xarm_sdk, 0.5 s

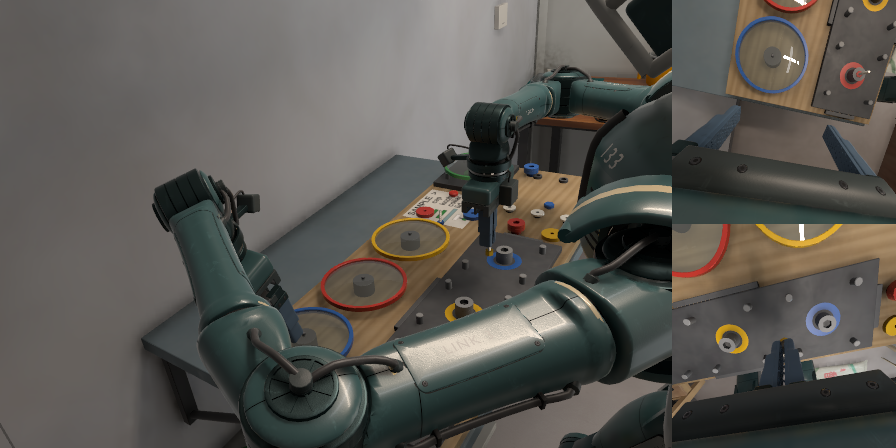R 331 -111 972, 0 -1 -100, 1 -100 1, 4. L 482 296 1031, 0 -28 -96, -100 0 0, 110. Base. Camera 17 674 1478, 56 -68 -48, -81 -58 -12
right.set_servo_cartesian([330.5, -111.4, 972.0, 179.5, -0.2, 0.3])
right.set_gripper_position(31)
left.set_servo_cartesian([482.2, 295.5, 1031.4, 179.7, -16.2, -90.0])
left.set_gripper_position(850)
base.move(0.0, 0.0, 0.0)

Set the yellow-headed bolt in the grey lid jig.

right.set_servo_cartesian([329.8, -9.0, 961.2, 179.9, -0.2, 6.5])
right.set_gripper_position(0)
left.set_servo_cartesian([482.2, 295.7, 1031.2, 179.7, -16.3, -90.0])
base.move(-0.1, -0.1, 0.0)
